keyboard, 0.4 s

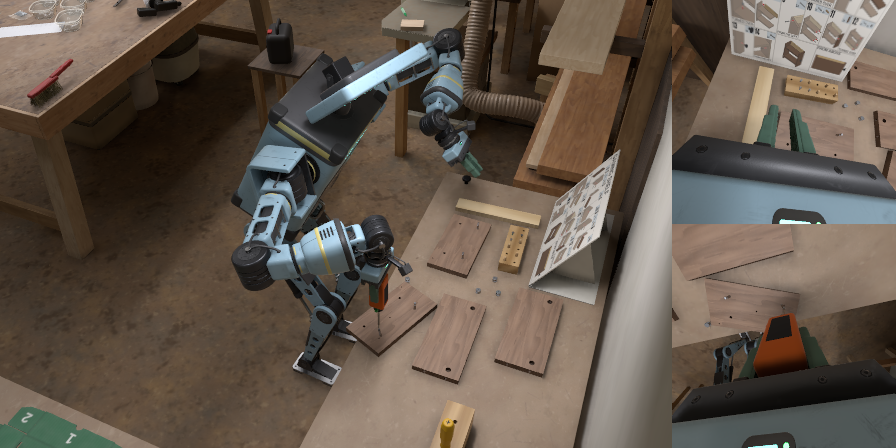R 44 1317 1160, 0 100 -1, -42 0 -91, 42. L 379 1319 1652, 65 70 -29, -41 0 -91, 18. Base. Camera 2312, -3 68 73, 100 5 0

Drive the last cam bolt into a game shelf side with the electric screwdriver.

R> d2 f6 s1 x10
